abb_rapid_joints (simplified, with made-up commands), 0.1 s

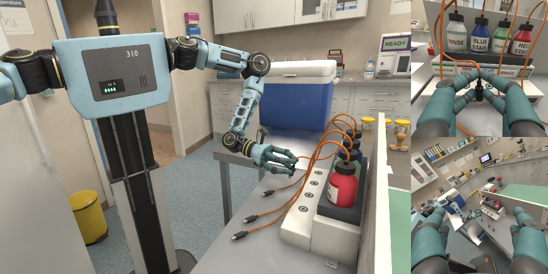R joints 72 48 -26 78 -52 91 -108, 507 -199 567, 7 96 -29, 89 -19 -41, 112, tips 19 -66 131, 19 66 131, -19 66 131, -19 -66 131. L joints 57 70 -124 114 -46 -85 -127, 436 379 109, 93 32 -16, 34 -94 10, 0, tips 18 8 131, 19 -8 130, -19 -12 129, -19 12 130. Torso joints 875. Base. Camera 875 -164 491, -81 45 -37, 52 85 -10
T_ROB_R: MoveAbsJ [72.3,47.8,-26.1,78.4,-52.2,90.9,-108.5], v10, fine, tool0;
T_ROB_R: g_MoveTo 111.7;
T_ROB_R: Set_thumb [18.6,-65.8,131.2];
T_ROB_R: Set_index [18.6,65.7,131.2];
T_ROB_R: Set_middle [-18.6,65.7,131.2];
T_ROB_R: Set_ring [-18.6,-65.7,131.2];
T_ROB_L: MoveAbsJ [56.6,69.6,-124.4,114.2,-45.6,-84.9,-126.6], v10, fine, tool0;
T_ROB_L: g_MoveTo 0.1;
T_ROB_L: Set_thumb [18.5,8.2,130.5];
T_ROB_L: Set_index [18.6,-8.0,130.5];
T_ROB_L: Set_middle [-18.6,-12.0,129.2];
T_ROB_L: Set_ring [-18.6,11.7,129.5];
Set_torso [875.2];
Set_base [0.0,0.0,0.0];

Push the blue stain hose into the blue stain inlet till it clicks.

T_ROB_R: MoveAbsJ [72.1,47.9,-26.1,78.5,-52.2,90.9,-108.6], v10, fine, tool0;
T_ROB_L: MoveAbsJ [53.4,64.8,-121.9,102.5,-53.8,-84.1,-124.9], v500, fine, tool0;
T_ROB_L: g_MoveTo 0.0;
T_ROB_L: Set_thumb [18.5,-33.1,93.0];
T_ROB_L: Set_index [18.6,41.0,67.9];
T_ROB_L: Set_middle [-18.6,36.5,74.9];
T_ROB_L: Set_ring [-18.6,-37.1,74.1];
